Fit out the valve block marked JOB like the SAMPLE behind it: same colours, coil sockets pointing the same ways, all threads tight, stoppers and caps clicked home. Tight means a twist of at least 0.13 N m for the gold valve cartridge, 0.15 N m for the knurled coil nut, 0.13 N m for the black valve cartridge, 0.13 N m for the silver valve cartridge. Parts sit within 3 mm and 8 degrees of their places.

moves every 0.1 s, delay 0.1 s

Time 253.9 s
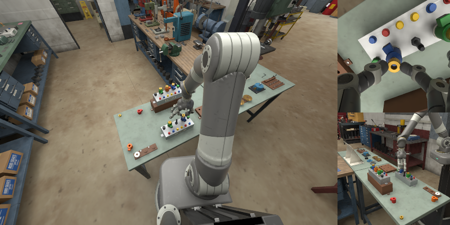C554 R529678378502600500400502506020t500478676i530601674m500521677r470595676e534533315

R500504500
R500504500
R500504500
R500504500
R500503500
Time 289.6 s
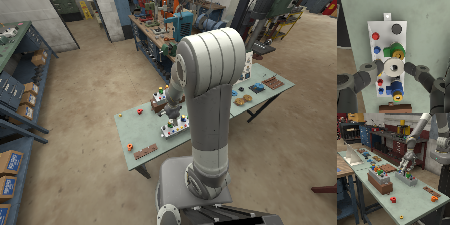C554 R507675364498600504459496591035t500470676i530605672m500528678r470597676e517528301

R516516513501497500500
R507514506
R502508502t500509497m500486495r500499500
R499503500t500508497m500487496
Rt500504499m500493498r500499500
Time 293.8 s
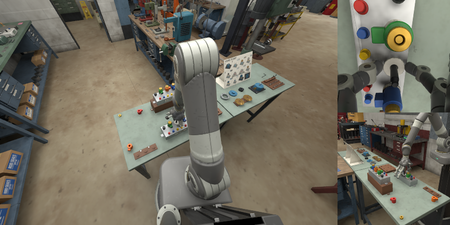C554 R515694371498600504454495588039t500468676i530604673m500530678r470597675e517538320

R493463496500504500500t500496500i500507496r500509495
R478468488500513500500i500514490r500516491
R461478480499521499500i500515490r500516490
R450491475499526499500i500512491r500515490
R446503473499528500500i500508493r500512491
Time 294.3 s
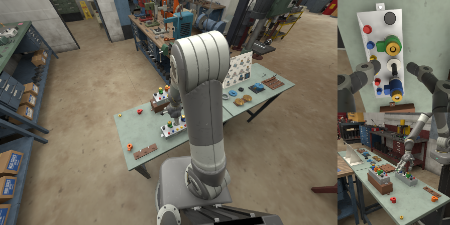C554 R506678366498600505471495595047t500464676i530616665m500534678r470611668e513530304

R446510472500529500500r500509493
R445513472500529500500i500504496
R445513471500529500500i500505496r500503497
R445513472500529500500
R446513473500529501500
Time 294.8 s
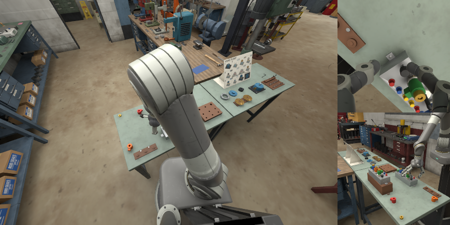C554 R476683350502600504526495597047t500464676i530621660m500534678r470623658e494533293

R446513472500529501500i500501499
R446513472500529501500
R446513472500529501500
R449512474500527501500e467524470
R454511477500524501500
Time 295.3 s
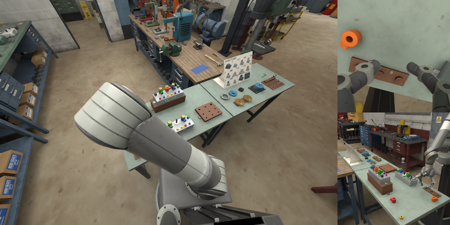C554 R446690335504600503574495567048t500464676i530625657m500534678r470624657e473543279

R463509481500519501500
R472507485500515500500
R482504491500510500500
R490502495500505501500
R496500499
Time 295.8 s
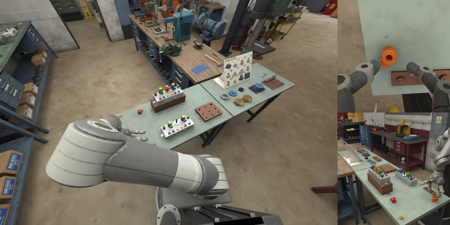C554 R427695325505600502592495538048t500464676i530625657m500534678r470624657e461554268

hold
R500500500500500500500
hold
Rt500501500m500499500
R501504500
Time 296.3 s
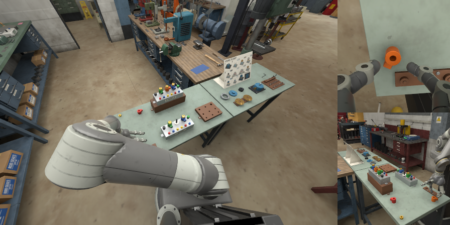C554 R426695325504600502593495537048t500464676i530625657m500534678r470624657e461554267

R501510500
R500517500
R500521500
R501517500
R501510500
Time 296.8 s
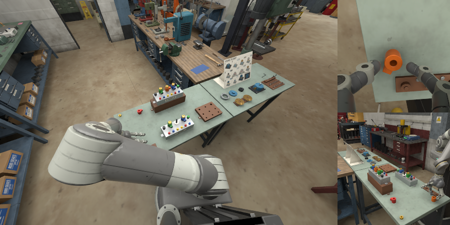C554 R426702325505600502593495537046t500464676i530625657m500533678r470624657e458558269

hold
R500501500
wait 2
Rt500503500m500497500
Rt500505500m500495500
Rt500505500m500495500
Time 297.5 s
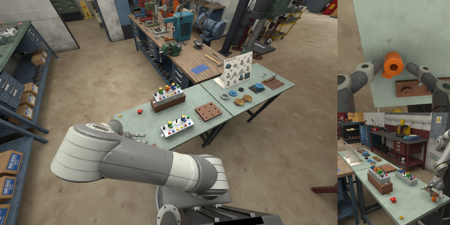C554 R426704325504600502593495537045t500465676i530625657m500533678r470624657e457560270

R500499500500499500500t500505500m500495500
Rt500505500m500495500
Rt500505500m500495500
Rt500501500m500499500
R501499500t500506498i500498502m500490497r500497503
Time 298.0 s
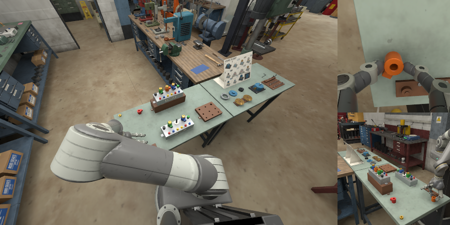C554 R426704325504600502593495538033t500471676i530625657m500526679r470624657e457559270

R501495500t500512496i500494505m500482493r500495505
R502488501500499500500t500516494i500493506m500476490r500493506
R506476503500495500500i500492506m500477491r500492506
R513466506500491500500t500516495i500492506r500492506
R525464512500482500500i500492506m500477492r500492506
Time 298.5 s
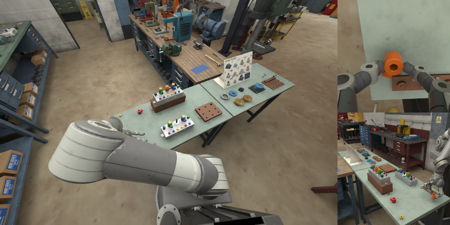C554 R428697326504600502590495542029t500472676i530616664m500525677r470616664e460555269

R537466519500474500500i500492505r500492505
R544473523499470500500i500492505r500492505
R548479525499467499500i500492505r500492505
R549483525500465499500i500492505r500492505
R549485525500465499500r500493504
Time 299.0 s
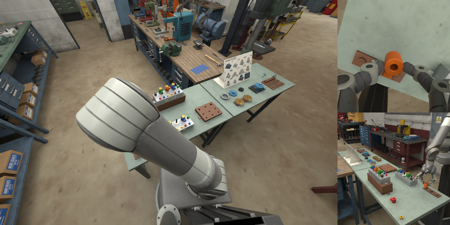C554 R450682337502600504555496583029t500472676i530604672m500525678r470604672e479538279

R549486525500466499500
R550486526500465500500
R549486526500465500500
R549485525500466499500r500498501
R548486524500466499500
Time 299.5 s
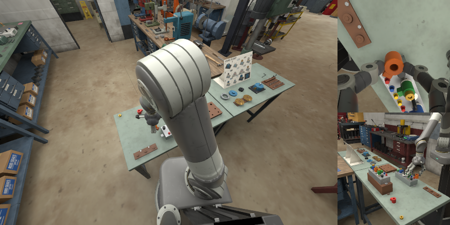C554 R477674351499600505491495599029t500473676i530600675m500525678r470599675e501529290

R548486525500466499500
R547488525500467499500
R546489524500468499500e518499509
R543493523500469499500
R541498521500471499500
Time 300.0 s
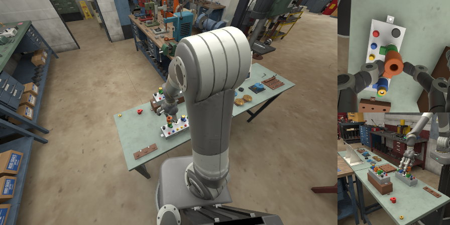C554 R503667365497600503433495574029t500473676i530599675m500525678r470597676e516526295

R533507517500477499500
R521514511500485500500
R510514505500493500500
R503509502
hold
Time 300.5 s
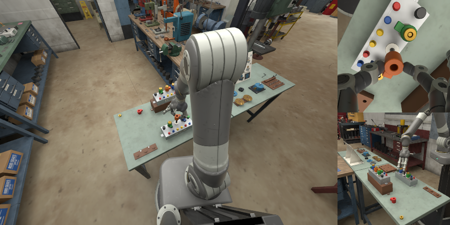C554 R516672371496600502414496550029t500473676i530599675m500525678r470597676e521529304

hold
R500500499
R501502500500499500500
R501503500
R501504501
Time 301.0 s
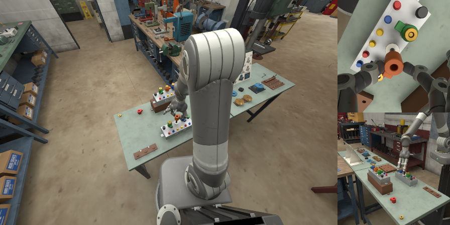C554 R516673371496600502413496550029t500473676i530599675m500525678r470597676e521529306

R501505500
R500505500
R500504500
R500504500
R500504499
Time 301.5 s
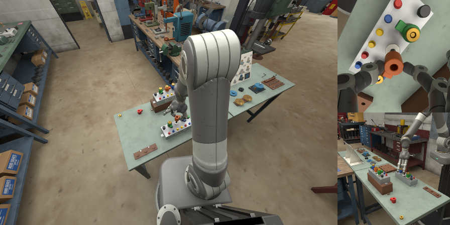C554 R516676372496600502413496550029t500473676i530599675m500525678r470597676e520530308

R500505499
R500505500
R500504500
R500504500
R500504499
